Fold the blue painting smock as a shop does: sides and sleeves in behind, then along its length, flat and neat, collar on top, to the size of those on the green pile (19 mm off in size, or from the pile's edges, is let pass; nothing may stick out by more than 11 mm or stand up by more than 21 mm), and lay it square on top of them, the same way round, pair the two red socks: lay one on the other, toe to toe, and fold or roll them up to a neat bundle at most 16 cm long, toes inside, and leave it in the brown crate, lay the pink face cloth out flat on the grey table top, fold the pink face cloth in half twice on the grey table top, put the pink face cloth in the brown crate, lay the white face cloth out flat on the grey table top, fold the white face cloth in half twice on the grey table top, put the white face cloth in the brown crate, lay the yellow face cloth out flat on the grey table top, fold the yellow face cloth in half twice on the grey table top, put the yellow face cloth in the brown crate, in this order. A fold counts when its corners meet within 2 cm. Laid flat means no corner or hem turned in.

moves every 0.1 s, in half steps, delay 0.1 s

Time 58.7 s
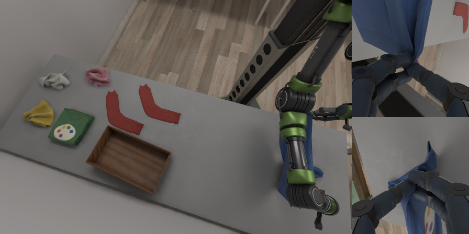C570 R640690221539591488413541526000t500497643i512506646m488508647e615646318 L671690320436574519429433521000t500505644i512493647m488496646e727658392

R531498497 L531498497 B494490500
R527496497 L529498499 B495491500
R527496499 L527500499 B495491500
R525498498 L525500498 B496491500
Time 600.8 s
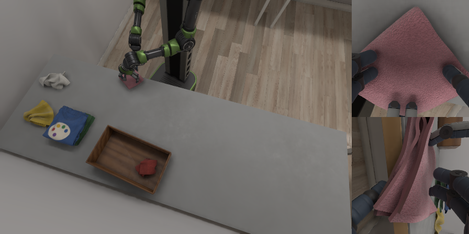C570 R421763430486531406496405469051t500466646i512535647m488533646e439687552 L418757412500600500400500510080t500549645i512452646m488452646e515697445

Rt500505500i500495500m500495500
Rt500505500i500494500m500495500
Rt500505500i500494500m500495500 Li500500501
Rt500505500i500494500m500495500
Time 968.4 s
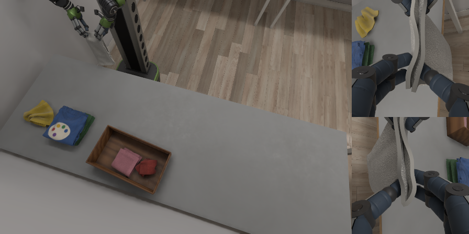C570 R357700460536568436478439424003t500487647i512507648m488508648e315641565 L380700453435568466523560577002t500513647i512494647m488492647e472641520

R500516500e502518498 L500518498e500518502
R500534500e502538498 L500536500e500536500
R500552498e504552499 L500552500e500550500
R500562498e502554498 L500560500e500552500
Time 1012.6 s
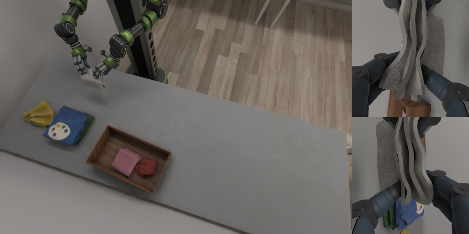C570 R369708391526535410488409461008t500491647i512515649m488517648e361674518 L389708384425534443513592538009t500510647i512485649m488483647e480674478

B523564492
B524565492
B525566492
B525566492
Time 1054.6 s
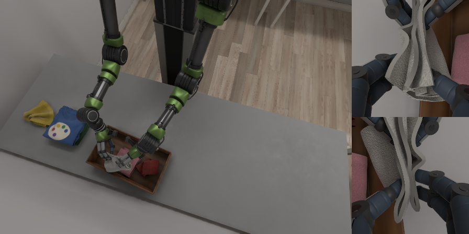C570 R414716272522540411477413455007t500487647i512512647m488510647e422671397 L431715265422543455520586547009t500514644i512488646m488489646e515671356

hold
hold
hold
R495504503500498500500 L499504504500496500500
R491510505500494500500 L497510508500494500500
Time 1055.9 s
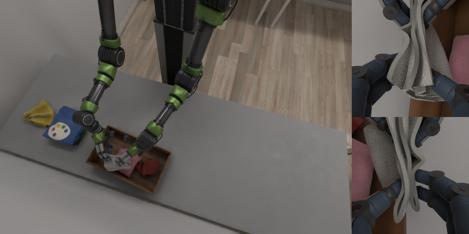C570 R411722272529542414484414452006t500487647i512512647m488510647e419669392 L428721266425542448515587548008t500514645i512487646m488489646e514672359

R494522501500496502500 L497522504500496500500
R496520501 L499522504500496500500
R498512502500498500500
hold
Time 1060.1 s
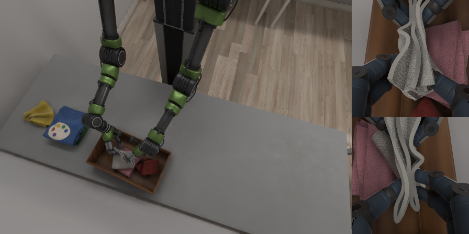C570 R416737280525558423472428437006t500487647i512512647m488510647e421670393 L432737273425558467528572563008t500514645i512488646m488489646e512669352

R495476495491504505500 L495474491491502505500
R495476495491506505500 L495474491491506505500
R495476495491506505500 L496476489491506505500
R495476495489506504500 L496476487491506505500
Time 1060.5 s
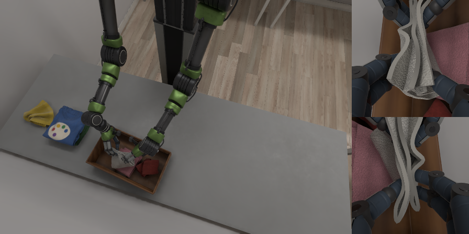C570 R415733279521555419473424441007t500487647i512512647m488510647e422671395 L431733271423554466528576558008t500514645i512488646m488489646e512669352

R495476493489506504500 L496476487491506505500
R495476493491508505500 L496476487491506505500
R497476493491508505500 L496476487489508504500
R497478495491508505500 L496476487489508504500
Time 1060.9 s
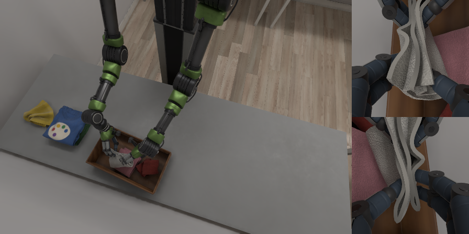C570 R414730277517551416472420446007t500487647i512512647m488510647e422672397 L430730269420550466528580554008t500514645i512488646m488489646e512669352

R497478495489506504500 L496474489491506505500
R495476495489508504500 L494476489491506505500
R495478495491510505500 L494478487491510505500
R497480495491514507500 L493480485491516507500
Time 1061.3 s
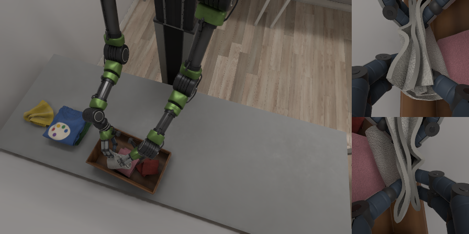C570 R413726276512546412472417452007t500487646i512512647m488510648e423673399 L428726267418546467528583548008t500514645i512488646m488489646e512668351

R499484496493518507500 L493482483491518507500
R499484496491520507500 L493482481493518505500
R499484496491520505500 L493482483493518505500
R499486496491518505500 L493484483493518505500
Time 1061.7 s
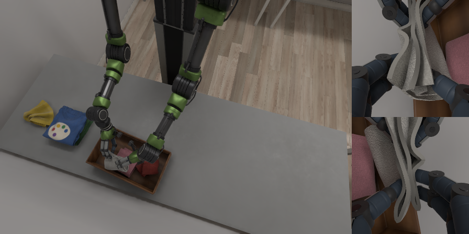C570 R412723274500542409471413459007t500487646i512512647m488510648e425674402 L427723264413542474529586541008t500514645i512488646m488489646e511666346

R500498498493514503500 L496498487493514505500
R500512498495508503500t500514494 L498510489
R500522500 L499520494496504501500
R500524500498502502500 L499522494
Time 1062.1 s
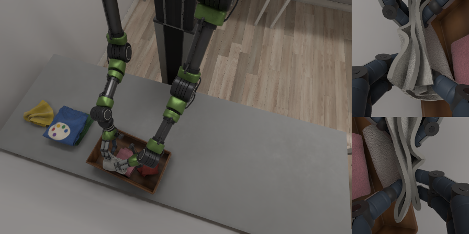C570 R412723273493539408470411465007t500488646i512512647m488510648e427674403 L425723261410539479530589536008t500514645i512488646m488489646e509662341

R500518502 L500516498498502500500
hold
L504500501
hold
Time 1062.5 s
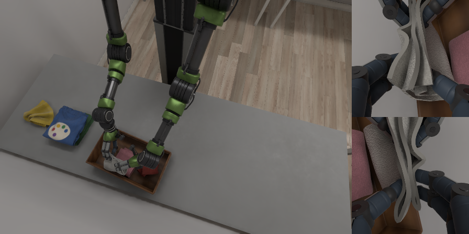C570 R411726273492538408470411465007t500488646i512512647m488510648e427674402 L425726261410538480530589534008t500514645i512488646m488489646e508660339

hold
R503504507502498498500 L505504505502498498500
R507510509505496495500 L508510510505494495500
R506516513507494493500 L512514514507492493500
R506518513507494493500 L513514517507492493500
R506518513510492492500 L511514516509492493500
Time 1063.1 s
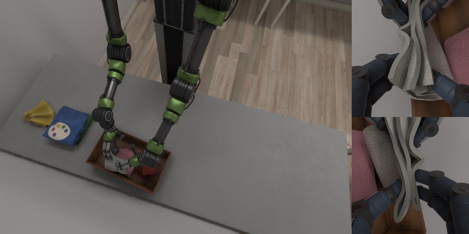C570 R412728274495541409469413463007t500488646i512512647m488510648e426674402 L426728262411541479531587537008t500514645i512488646m488489646e508661340

R506516513510492492500 L511516516509492493500
R506516515509492493500 L511516516509492493500
R507516515509492493500 L513516518509492493500
R507516515509492493500 L513516518509492493500
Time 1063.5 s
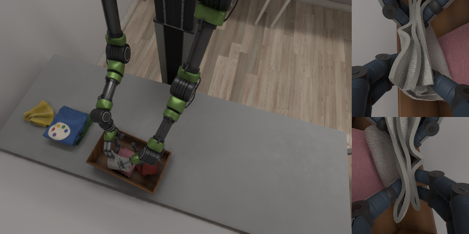C570 R413731276501546411467416456007t500487646i512512647m488510648e425673401 L428731264414545477533584544008t500514645i512488646m488489646e509663342

R507516515509492493500 L513516518509492493500
R507516515509492493500 L513514518509492493500
R507516515510492492500 L513514518510492492500
R507516515510492492500 L513514518510492492500
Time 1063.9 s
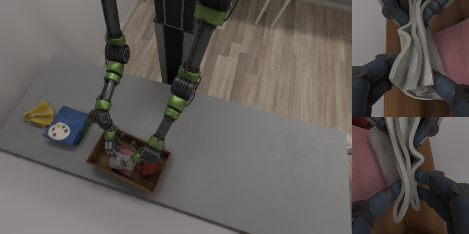C570 R415734278507551414467420450007t500487646i512512647m488510648e425673399 L430734267417550476533580550008t500514645i512488646m488489646e510664344

R507516515509492493500 L513516518509492493500
R506516513509492493500 L513516518509492493500
R506516511509492493500 L511516516509492493500
R505514509509492493500 L510514514509492493500
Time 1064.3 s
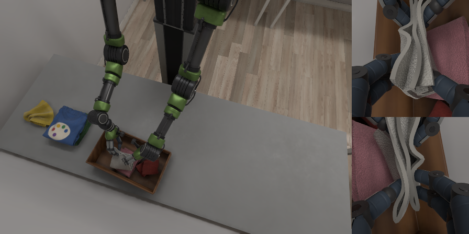C570 R416738280513555418466425444007t500487647i512512647m488510647e424672398 L432738270420555475534575556008t500514645i512488646m488489646e510666347

R506516511511492494500 L510514512511492494500
R504514511511492494500 L510514514511492494500
R504514511511492494500 L510514514511494496500
R504514511509494493500 L510514514509494495500
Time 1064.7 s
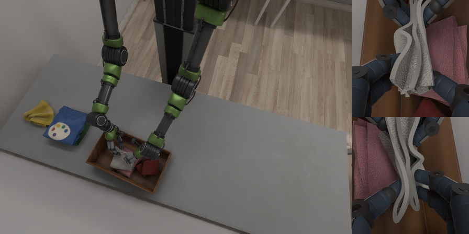C570 R417741282520560423466430437007t500487647i512512647m488510647e422670394 L433741273424560474534570563008t500514645i512488646m488489646e510666347

R505514509509494495500 L510512512509494495500
R503508507507496497500 L507508509507494495500
hold
R501500504
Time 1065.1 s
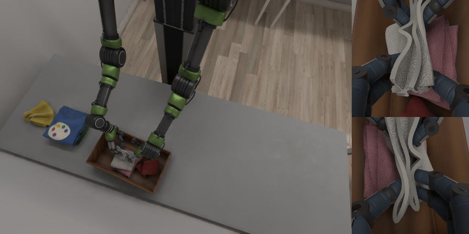C570 R418743283524563426467434433007t500487647i512512647m488510647e421669391 L434743275426563475533566567008t500514645i512488646m488489646e510666347

hold
hold
R498490500496502501500 L500490498498502502500
R497482495493504503500 L499482494493504505500
R495476495489504504500 L496476489489506506500
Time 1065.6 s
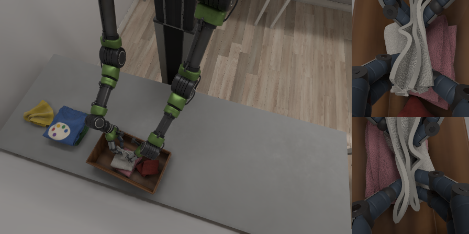C570 R418743283524563426467434433007t500487647i512512647m488510647e421669392 L434743274427563475533566567008t500514645i512488646m488489646e510666347

R497474495489506506500 L496474489489506506500
R495474495489506506500 L496472489489506506500
R495474493489506506500 L495474491489504506500
R495476493489506506500 L496474489489504506500
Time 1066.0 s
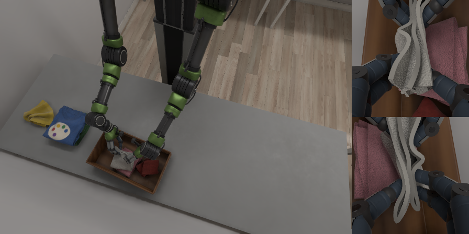C570 R417739281519559422467429438007t500487647i512512647m488510647e422671395 L433739272423558473533572561008t500514645i512488646m488489646e511666348

R495476493489506506500 L496476489489506506500
R495476493489506506500 L496476487489508506500
R497478493486508508500 L494476487489508506500
R497478493486510508500 L494476485489508506500
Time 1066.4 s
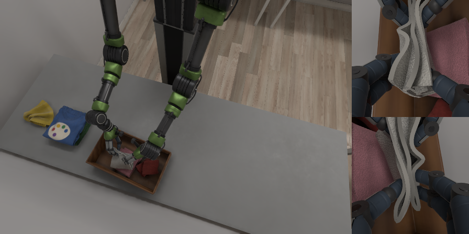C570 R416735279514554417468424444007t500487647i512512647m488510647e423672398 L432735270420554472532577555008t500514645i512488646m488489646e511667348

R497478493488510508500 L494476485488508508500
R497478493488510508500 L496478485488508508500
R497478493488508508500 L496478485488508508500
R497478491488508508500 L496478485488510508500
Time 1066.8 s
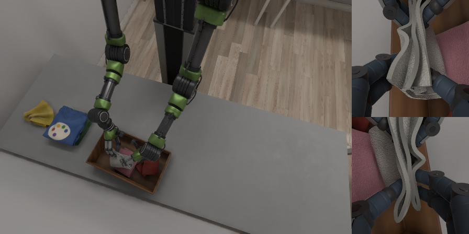C570 R415731277507549413469418452007t500487646i512512647m488510648e425673401 L430731267417548473531582548008t500514645i512488646m488489646e511666347

R497478491489510506500 L494476485488510508500
R497478491489510506500 L494476485488510508500
R497478493486510508500 L494476485488508508500
R497480491486510510500 L495480483486510510500
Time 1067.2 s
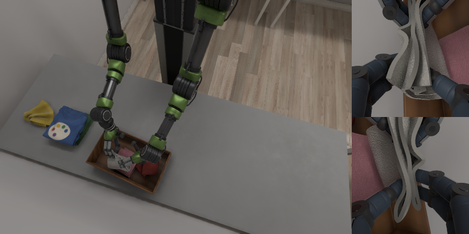C570 R414727275500543410470414459007t500487646i512512647m488510648e426674402 L429727264413542475530586541008t500514645i512488646m488489646e511665345

R500482490486510512500 L495482481486510510500
R500482486486510512500 L496482479486510512500
R500484486486512512500 L496482477486510512500
R498484486486512512500 L496484477485512514500
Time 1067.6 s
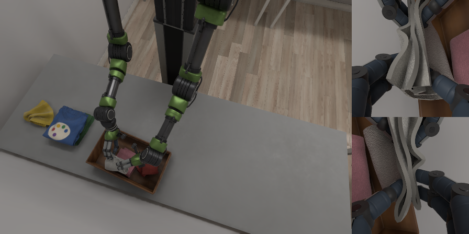C570 R414724273492535407473409468007t500488646i512512647m488511648e427674404 L427724261409535477527591532008t500514644i512488646m488489646e511664342

R500486488486512512500 L496486479486512512500
R501498492488508510500 L497496483488508508500
R503514496 L500510490493504505500
R502524498495504503500 L501522494497502504500
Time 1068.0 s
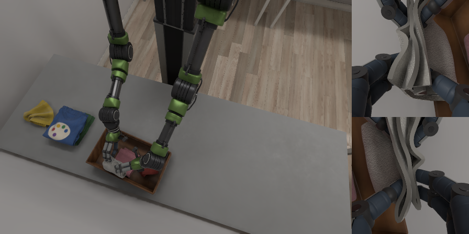C570 R413722270483526405478405477007t500488646i512512647m488511648e429674403 L426722257405526481522595522008t500513644i512487647m488489646e509659336

R500524498 L503524494498502502500
R500516500 L503516496
R502508502
R501502504
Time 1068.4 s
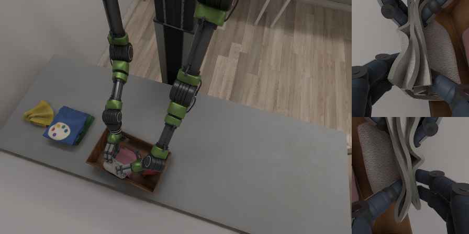C570 R413726269482525405479404479007t500488646i512512647m488511648e429674402 L426726256405525482521596521008t500513644i512487647m488489646e508656333

hold
hold
R499508504 L501504504
R499516504502498498500 L503514505502498498500
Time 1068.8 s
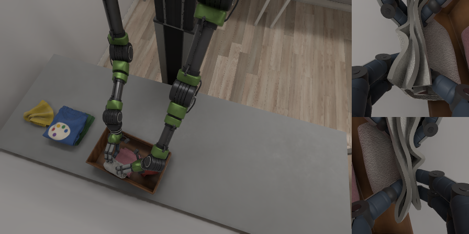C570 R414726269482525405479404479007t500488646i512512647m488511648e429674402 L426726256405525482521596521008t500513644i512487647m488489646e508656332

R499524506505498497500 L503520505503498496500
R499522506505498495500 L503520505505498495500
R500518510505496493500 L504516511505496493500
R502512514507496493500 L506508515507494493500
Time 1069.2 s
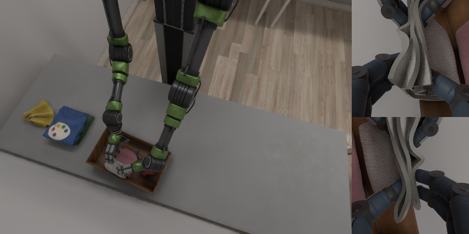C570 R413730269483527405478405477007t500488646i512512647m488511648e429674401 L426730256405527482522595523008t500513644i512487647m488489646e507653330

R505508519508494491500 L509506520508494491500
R505508519510494492500 L510504522510494492500
R505508519510494490500 L509504520510494492500
R503508517510494490500 L509506520510494492500
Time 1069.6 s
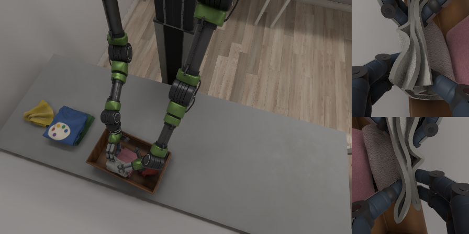C570 R414732271487532406474408472007t500488646i512512647m488511648e428674402 L427732259407532480526592528008t500514644i512487647m488489646e508657334

R503510519512494490500 L509506520510494490500
R505512519512492490500 L510510524512492490500
R505512519512492490500 L510510524512490490500
R504510521512490488500 L512512524514490488500
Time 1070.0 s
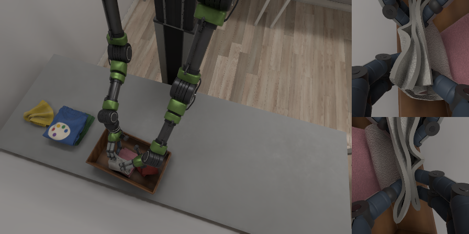C570 R415734274493539408470411464007t500488646i512512647m488510648e427674402 L429734262410539479530589535008t500514645i512488646m488489646e509660338

R504510521514490488500 L512510524514492488500
R505512519514490488500 L512510524514492488500
R505514517514490490500 L510512522512490490500
R506514515514490490500 L510514522514488490500
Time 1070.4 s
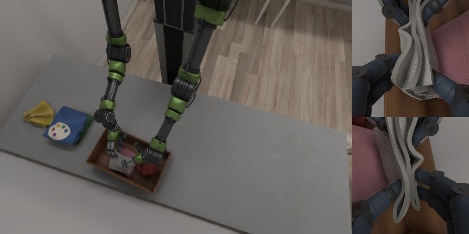C570 R416736277501547412467417456007t500487646i512512647m488510648e426673401 L430736266414547477533583544008t500514645i512488646m488489646e510663342

R506514515514488490500 L510514522514488490500
R506514515514488490500 L512514522514488490500
R506514515514488490500 L511514520514490490500
R504514515514490490500 L511514520514490490500
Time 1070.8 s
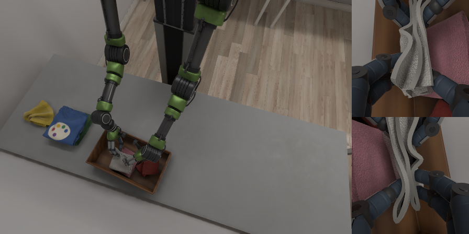C570 R417739279510554416465423447007t500487646i512512647m488510647e424672398 L432739269419553475535577553008t500514645i512488646m488489646e510665345

R504514515514490490500 L509514520514490492500
R504516513514490492500 L509514518514490492500
R502514511514490492500 L509514518514492492500
R502512511513492494500 L507514515511492494500
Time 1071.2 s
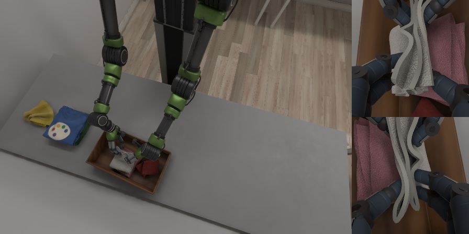C570 R418742282518560422465430438007t500487647i512512647m488510647e422671395 L434742273424560475535570562008t500514645i512488646m488489646e510665346

R501508508 L506510511509494495500
R501504506504498499500 L503504507
hold
hold
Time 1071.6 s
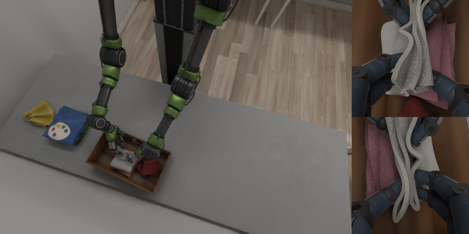C570 R418745283523563426466434433007t500487647i512512647m488510647e421669392 L434745274426563476535566567008t500514645i512488646m488489646e509665346

hold
R499500504502498498500 L503500505502500500500
R501504504505498497500 L503504507504498499500
R501506504507496497500 L505506507507498497500
R501508504507496497500 L505508507507496497500
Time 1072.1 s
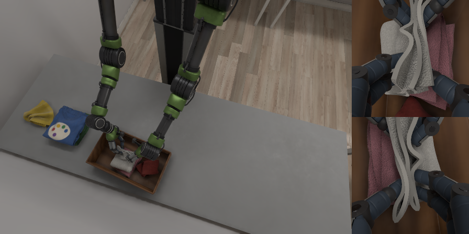C570 R418745283524564427465436431007t500487647i512512647m488510647e421668390 L435745275427564476534564569008t500514645i512488646m488489646e509665345

R501508506507496497500 L505508509507496497500
R503508507507496497500 L505506509507496497500
R501504506 L503502507505498497500
hold
